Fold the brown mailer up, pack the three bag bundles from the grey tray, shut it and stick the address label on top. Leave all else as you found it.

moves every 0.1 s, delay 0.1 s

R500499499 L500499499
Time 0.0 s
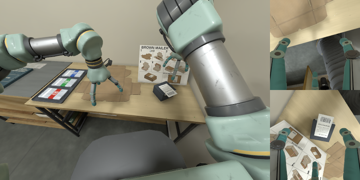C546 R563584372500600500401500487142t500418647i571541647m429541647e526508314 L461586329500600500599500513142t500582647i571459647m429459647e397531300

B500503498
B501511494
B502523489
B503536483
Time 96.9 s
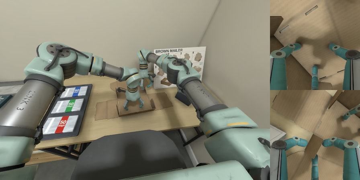C546 R518624374507594466402500480044t500470632i525515632m474515632e547558331 L497631341500600502479498598089t500552647i546473646m455473646e439538316

hold
R503499499
hold
Li499501501
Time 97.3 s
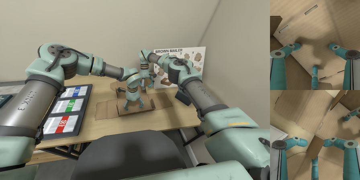C545 R519624374507594467402500480044t500470632i525515632m474515632e548558332 L496631341500600501480499598089t500552647i546473646m455474646e439539316

hold
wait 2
R501498496
hold
R501498496
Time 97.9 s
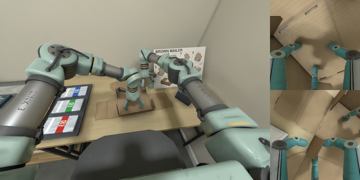C545 R520624374507594467402500480044t500470632i525515632m474515632e549558332 L496631341500600501479499598089t500552647i546474646m454474646e439539316

Lm500500501
Li499501502
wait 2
Rt500513501i494497503m506497503 Li499501501
Rt500507507
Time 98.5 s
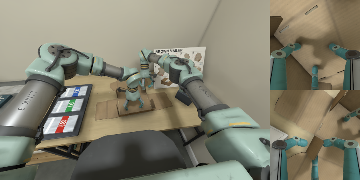C545 R520624374507594467402500480041t500472633i525514633m474514633e549558332 L496631341500600501479499598089t500552647i545474647m455474647e439539316

Rt500508506m506497502
Rt500510503i494496502m506497502
Rt500513500i494496502m506497502
Rt500514499i494496502m506497502
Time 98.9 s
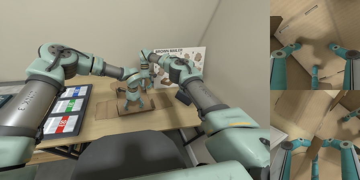C545 R520624374507594467402500480024t500483638i519511636m481511636e549558332 L496631341500600501479499598089t500552647i545474647m455474647e439539316

Rt500514498i494496502m506496502
Rt500513496i494496501m506496501 Li499501500
Rt500516493i494496501m506496501
Rt500518489i495494501m506496501
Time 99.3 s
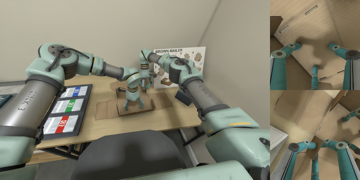C545 R520624374507594467402500480009t500496639i513511640m487509640e549558332 L496631341500600501479499598089t500552647i546474647m455474647e439539316

Rt500518488i497491501m505494501
Rt500518488i499487501m503491501
Rt500517489i499486501m502487501
Rt500514493m501486500
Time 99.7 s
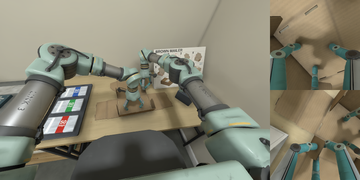C545 R520624374507594467402500480007t500500639i512513645m488511645e549558332 L497631341500600501479499598089t500552647i546474646m454474647e439539316

Lm500501501
R504501497501500500500
R508501496505500501500
R511500494510500502500
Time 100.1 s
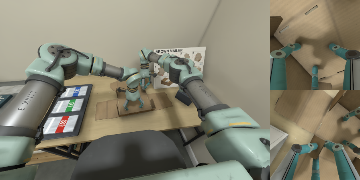C545 R520623374506595468402500480007t500500641i512513647m487511647e552557332 L497631341500600501479499598089t500552647i545474646m454474647e439539316

R510499490515500503500t500494505 Lm501501500
R508498487519500503500t500492506 Li499502501m501501500
R505498485521500504500t500492506i499488498
R503497485522500505500t500498503m505491497 Lm501501500
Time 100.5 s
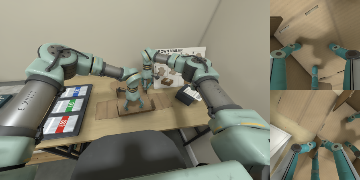C545 R522622371503599489402501480009t500488648i510503644m485504646e572556330 L496631341500600501480499598089t500552647i546474646m455473647e439539316

R502497485522500505500t500507498i500496500m506494497
R502496486522500505500t500515493i499496500m506494498
R502497487519500504500
R501498488516500504500t500511493i499495499 Lm501503501
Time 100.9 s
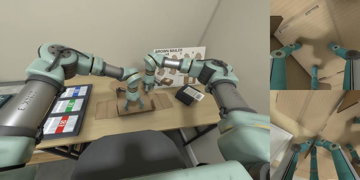C545 R523622368497599515402500480006t500488649i510503645m488502646e586559325 L496631341500600501480499598090t500552647i545474646m454472646e439539316

R501498489514500503500t500514491i498493499m505494498
R500499489512500503500t500516489i498492498m506493497 Lm501504501
R501499486508500502500t500521486i498492498 Lm501505501
R502500484t500525484
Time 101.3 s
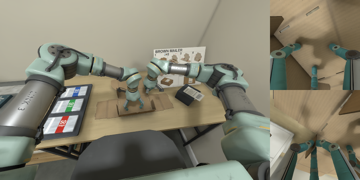C545 R523622366494596529402500480005t500489647i508503645m488502647e592561323 L497631340500600501480499598090t500552647i545473647m454471647e439539316

R502502483t500524484m506492497 Lm502506500
R502504483 Lm502507500
R502506483 Li499504501m502507500
R502508484
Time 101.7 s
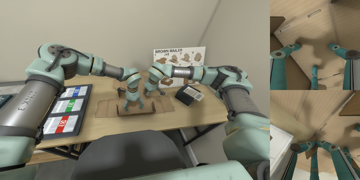C545 R524622361493595531402500480003t500492645i507506646m489504649e595562321 L496631340500600500479500598089t500552647i545471647m455474646e439539316

R502510485 Li499506501
R502512486
R502513487 Li499507501
R502514489t500501501
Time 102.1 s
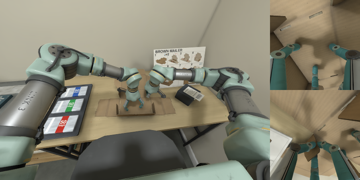C545 R525624358493594532402500480002t500495643i505509646m489505649e596563321 L497631341500600500479500598089t500552647i546471647m455475646e439539316

R502517491t500503501 Li499508501m501503501
R502521493t500508499
R501520496t500511498i500491498m507491496 Li499508500
R500514499t500507498 Li498508500
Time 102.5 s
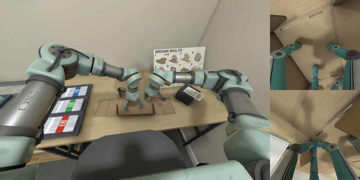C545 R525629356494595530402500480001t500493647i508501645m490499648e596566320 L496631341500600500479500598089t500552647i546473647m455475647e439539317

R499512499t500503497 Lm500502501
R499510499
Rt500505495
Rt500508493i498494498 Li498505500m500501500
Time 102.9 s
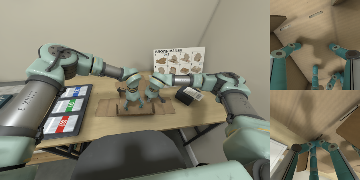C545 R525631356493595531402500480001t500492646i507501645m490499648e596568321 L496631341500600501479499598087t500552647i546475647m455475647e439539317

R500509499t500511492
Rt500514492 Li498504500m500501500
Rt500515494 Lm500501500
R500507499t500499494i513508492m494507492 Lm500500501
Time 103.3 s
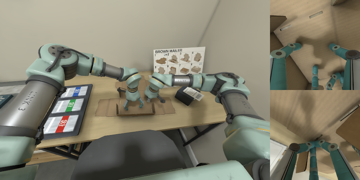C545 R525632356494595531402500480000t500493645i506501644m490499648e596568321 L496631341500600501479499598088t500552647i546475646m455475646e439539317

R500504498t500477485i522516489m484514485 Li498503501
R499498496t500469486i519514492m483514487
R499487495t500472492i517512495m486512493
R500478495t500492499i509506497m493507498 Lm499501500
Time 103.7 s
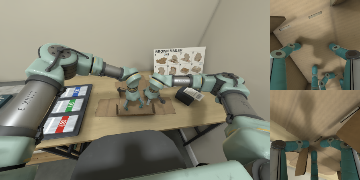C545 R525631355494595530402500480044t500466631i525515634m476512634e596568320 L496631341500600500479500598089t500552647i546474646m455473647e439539316

R500471496t500504501i502501498m498503499 Li497504501
R499467498t500506502i499499500
R499464499t500503502i498498501
R499465501499500499500t500501501
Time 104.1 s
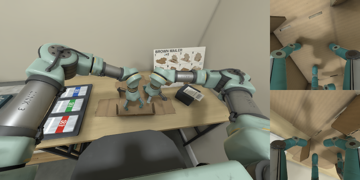C545 R525620354494595530402500480045t500469633i527516633m474515633e597562320 L496631341500600501479499598088t500552647i545474647m455474646e439539316

R499468503496501499500
R498474507493502499500
R498482510490503499500
R498489512488503498500
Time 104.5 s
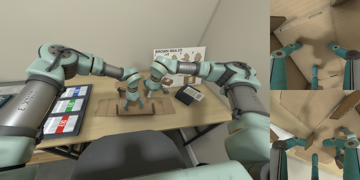C545 R525612356495597524402499482045t500470633i526515633m474515633e595555322 L496631341500600501479499598088t500552647i545474647m455474646e439539316

R499495515486503498500
R498498516484503498500
R498499517483504498500 Lm499501501
R498499518483504498500
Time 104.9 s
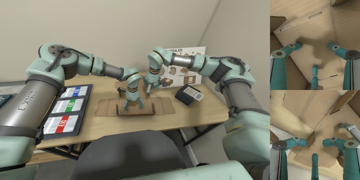C545 R525611361498600506401499486045t500470633i526515633m474515633e588553325 L496631341500600501479499598088t500552647i545474647m455474646e439539316

R498500518483504498500 Li498503500
R498500518483504497500
R498500518483504497500
R498500518483504497500
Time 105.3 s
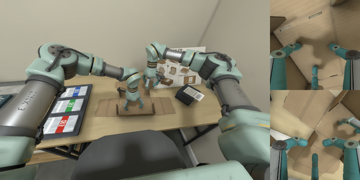C545 R525611367500599484400499491045t500470633i526515633m474515633e576551329 L496631341500600501479499598089t500552647i545474646m455474647e439539316

R499501517483505498500
R499500515485504498500
R499499509491503499500
hold
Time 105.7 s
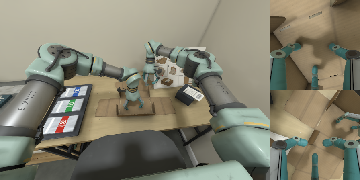C545 R525611372501594466400500496045t500470633i526515633m474515633e560550331 L496631341500600501479499598089t500552647i545474646m455474647e439539316

hold
Li499504501
R500499499
R500502499 Lm499502501
